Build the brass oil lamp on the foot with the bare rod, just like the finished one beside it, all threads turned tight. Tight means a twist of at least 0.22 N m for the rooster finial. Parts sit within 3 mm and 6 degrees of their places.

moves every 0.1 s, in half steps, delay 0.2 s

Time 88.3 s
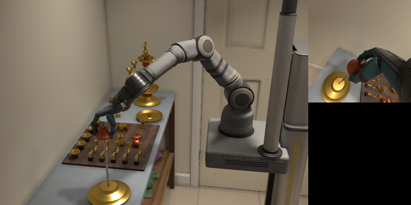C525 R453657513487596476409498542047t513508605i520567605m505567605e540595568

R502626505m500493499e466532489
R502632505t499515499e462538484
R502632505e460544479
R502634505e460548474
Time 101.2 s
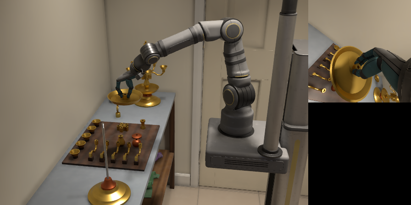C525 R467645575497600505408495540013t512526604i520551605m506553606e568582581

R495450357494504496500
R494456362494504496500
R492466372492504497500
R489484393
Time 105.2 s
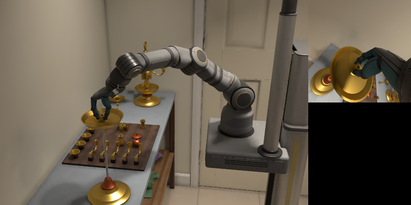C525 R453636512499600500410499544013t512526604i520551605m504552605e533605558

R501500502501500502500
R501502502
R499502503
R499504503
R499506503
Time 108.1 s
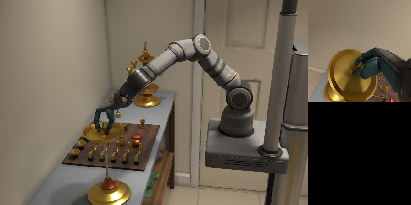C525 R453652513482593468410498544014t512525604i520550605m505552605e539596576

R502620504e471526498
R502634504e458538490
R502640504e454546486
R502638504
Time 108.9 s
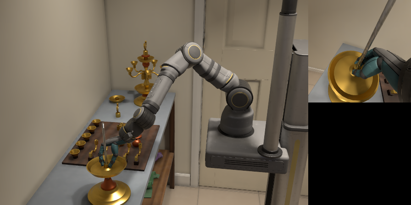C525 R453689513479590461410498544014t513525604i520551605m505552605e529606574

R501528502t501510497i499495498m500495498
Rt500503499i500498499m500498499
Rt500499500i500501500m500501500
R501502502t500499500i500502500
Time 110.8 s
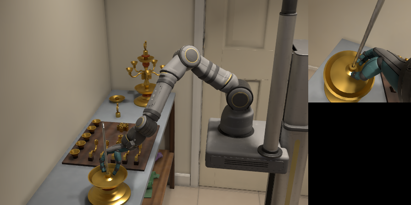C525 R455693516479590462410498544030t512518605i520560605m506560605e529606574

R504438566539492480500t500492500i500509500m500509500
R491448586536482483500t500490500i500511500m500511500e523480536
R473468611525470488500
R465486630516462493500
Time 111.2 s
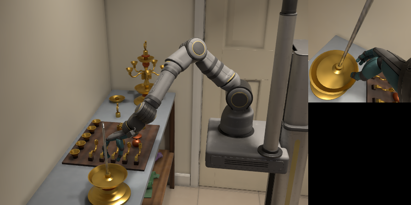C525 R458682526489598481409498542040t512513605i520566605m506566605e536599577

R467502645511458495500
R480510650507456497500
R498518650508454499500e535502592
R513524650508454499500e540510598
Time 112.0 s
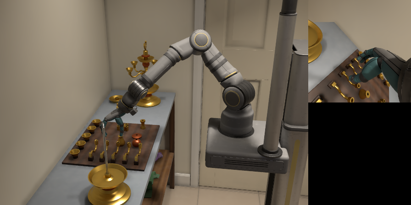C525 R454683566499600493400499503051t512508605i520572605m506572605e544599600

R499524643509456500500
R498534626507458501500
R498546589505470502500
R501550550503480501500
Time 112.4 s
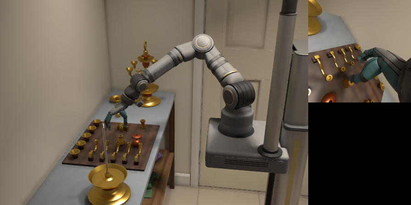C525 R456687592501600498403500476051t512508605i520572605m506572605e551615623

R502540519
hold
hold
hold
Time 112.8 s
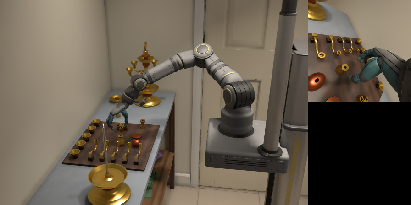C525 R456694601500600499406500466051t512508605i520572605m506572605e552622628

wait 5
R499500498
hold
hold
hold
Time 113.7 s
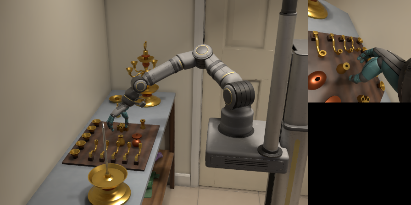C525 R456695601500600499406500465051t512508605i520572605m506572605e552622628

R503514488
R508530479
R510546474
R509554476
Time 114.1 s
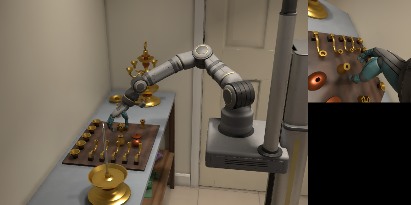C525 R456697599500600499406500465051t512508605i520572605m506572605e551622627

R507558486e482512495
R505558491e483518497
R503556497e484522499
R501550497e484522499
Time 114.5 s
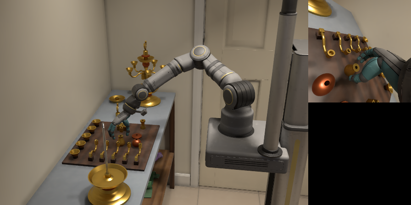C525 R457704596500600500406500465051t512508605i520572605m506572605e549623626

R500536500e488516499
Re493508499
hold
Rt501503500i500496500m500497500
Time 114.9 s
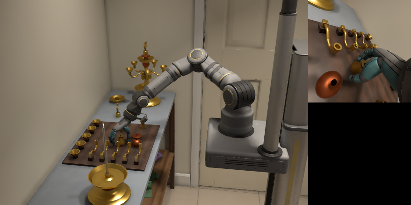C525 R457712596500600499406500465051t512508605i520572605m506572605e547626626

Rt501505500i500494500m500495500
Rt500505500i500494500m500495500
Rt500505500i500495500m500495500
Rt500504500i500495500m500495500
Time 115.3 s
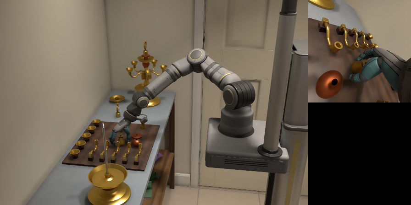C525 R457712596500600499406500465043t513511605i520566605m506568605e546626626

Rt500504500i500495500m500495500
Rt500504500i500496500m500495500
Rt500504500i500496500m500495500
Rt500504500i500496500m500495500
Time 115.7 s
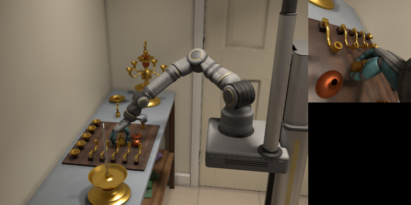C525 R457712596500600500406500465033t513516605i520561605m506562605e546626626

Rt500501500i499500500m500499500
Rt500508499i499498500m500498499
Rt501514497i499495499m500495498
Rt501517495i499493498m500493497
Rt501516496
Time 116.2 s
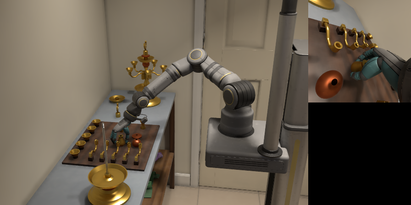C525 R457712596500600500406500465031t513516605i520560605m506560605e546626626

Rt501516496i499491498m499490497
hold
hold
R499478498
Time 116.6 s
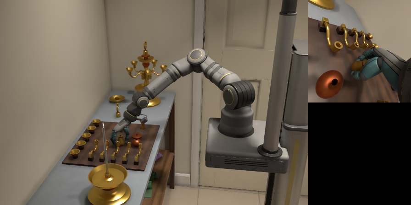C525 R457712596500600499406500465028t513519604i520559605m505560605e546626626

R500456496
R497434488501502502500e515466495
R496420477500504500500
R490410458500510500500
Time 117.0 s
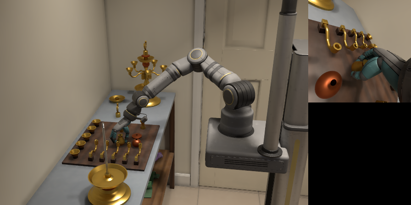C525 R457709596500600499406500465027t513519604i520558605m505559605e547624626

R485404439500514500500
R482400416500518500500
R480398403500520500500e483420424
R482398396500524500500e484424417
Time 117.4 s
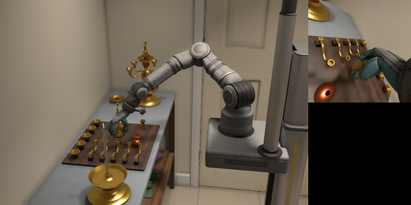C525 R456697591500600500405500469027t513519604i520558605m505559605e548617622

R483396396500528500500e490430415
R489394398500534500500e494434410
R493392398500538500500t500516496m500491497e501440410
R498392400500542500500e503448411
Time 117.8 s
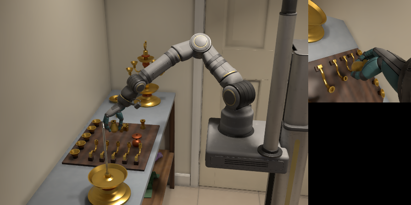C525 R453682576500600500402500481027t513519604i520558605m505559605e545604610

R503390400500544500500e502456413
R506392398500544500500e498466418
R508394397500542500500e493478422
R511398394500540500500e486488425
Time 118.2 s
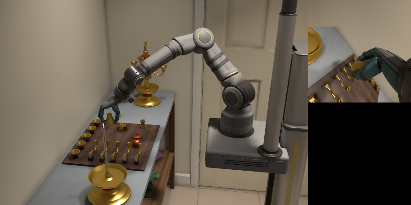C525 R452663558500600500400500505027t513519604i520558605m505559605e545594593

R515400392500536500500e481498425
R518404389501534502500e476506423
R519408388501530502500
R516420390500528500500
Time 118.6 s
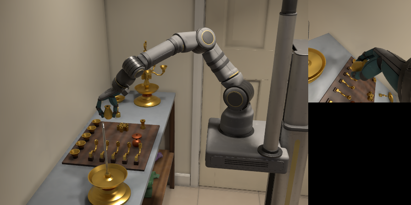C525 R454648541501600500403501526027t513519604i520558605m505559605e543593582

R514434395500524500500
R504462412500518500500
R498486433
R494500459
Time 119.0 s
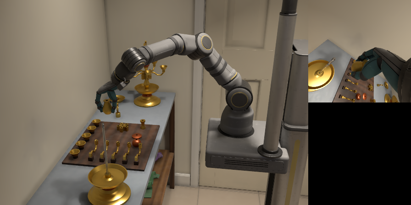C525 R456635524500600500408500540027t513519604i520558605m505559605e538597568

R495504480
hold
hold
hold
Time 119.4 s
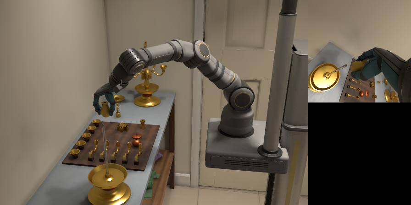C525 R456635517500600500410500543027t513519604i520558605m505559605e535600563

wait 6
R500496504
hold
hold
R502498504
R502498504t499516496
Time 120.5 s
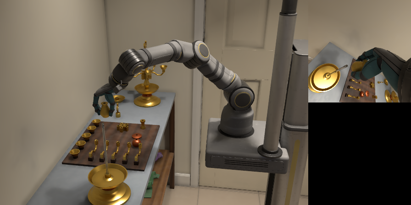C525 R455635517500600500410500543027t513519604i520558605m505559605e535600563

hold
hold
hold
R499500498
R498502495
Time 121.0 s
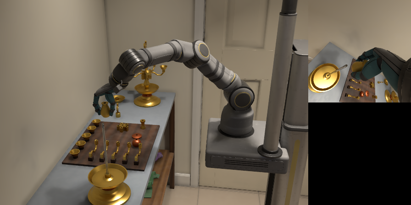C525 R456635517500600500410500543027t511519604i520558605m505559605e536600564

R496502491498500501500
R496502491t502516496
R495504489
R495504489
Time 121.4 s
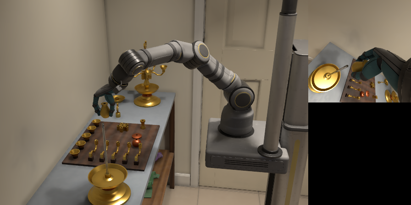C525 R455636516500600500410500543027t511519604i520558605m505559605e535601563

R495504489
R495504489
R496504491498500501500
R496504491
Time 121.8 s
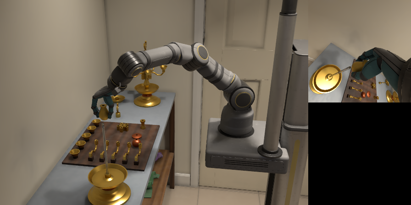C525 R454637514500600500410500543027t511518604i520558605m505559605e534602561

R496504495
hold
R498502501
R501504502
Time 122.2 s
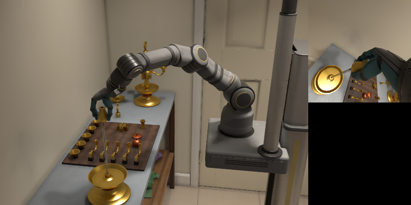C525 R454638513500600499410500543027t511518604i520558605m505559605e533604560

R501508502
R501510502t503516496
R501510502
R501512502
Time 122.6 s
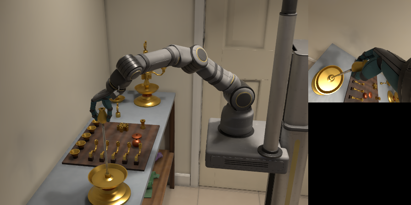C525 R453639512499600499410500543027t511518604i520558605m505559605e533604560

R501512502
R502512504
R502512504
R502512504
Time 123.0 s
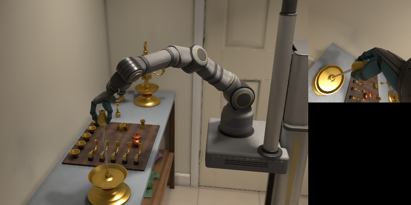C525 R453641512499600499410500543027t513518604i520558605m505559605e533604560

R501512502
R501514502
R501514502
R501514502t500516496
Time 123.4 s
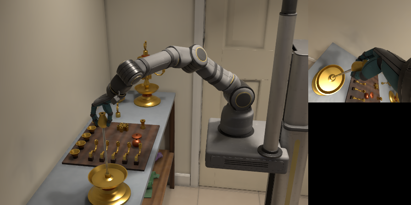C525 R453643512499600499410500543027t513518604i520558605m505559605e533603561

R501498502
hold
hold
hold
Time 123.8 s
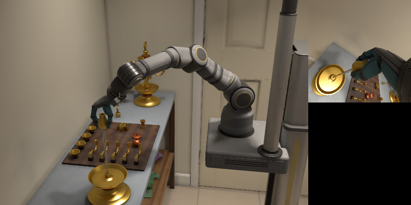C525 R453644512499600499410500543027t513519604i520558605m505559605e533603561

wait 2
R499496503
R497496503
R499498503
R500498500
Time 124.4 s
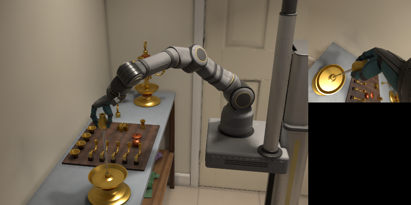C525 R453644512499600499410500543027t513519604i520558605m505559605e533604561

Rt499516496
R504498500
hold
R504498505
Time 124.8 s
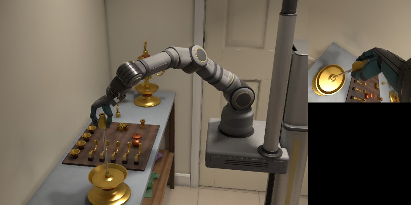C525 R453644512499600499410500543027t512519604i520558605m505559605e533604560

hold
R503496507
R501496506
hold
